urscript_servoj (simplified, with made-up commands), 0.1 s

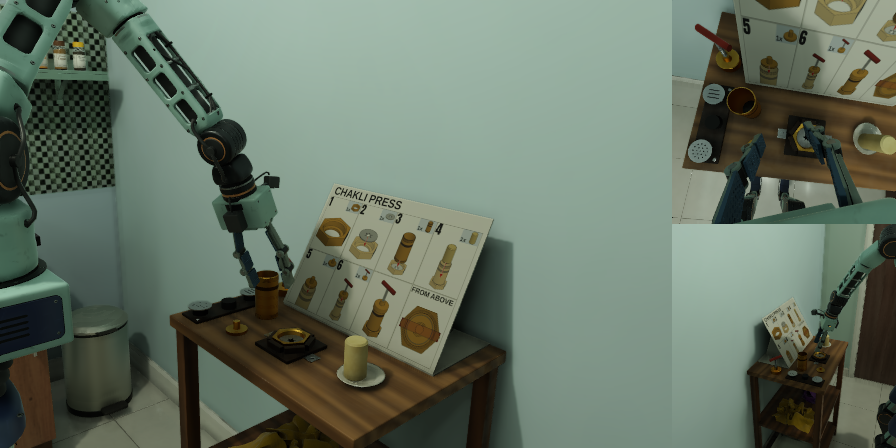R joints -45 41 -49 125 78 23 94, 510 12 125, 33 -6 -94, 34 -92 18, 68. Torso joints 417. Base. Camera -136 -780 501, 70 67 -25, 70 -72 4
servoj([-0.7930, 0.7072, -0.8506, 2.1819, 1.3696, 0.4063, 1.6468])
rq_move(130)
set_torso([0.417])
set_base([0.000, 0.000, 0.0000])

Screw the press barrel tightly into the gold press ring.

servoj([-0.8424, 0.7633, -0.9168, 2.0735, 1.1456, 0.5515, 1.7709])
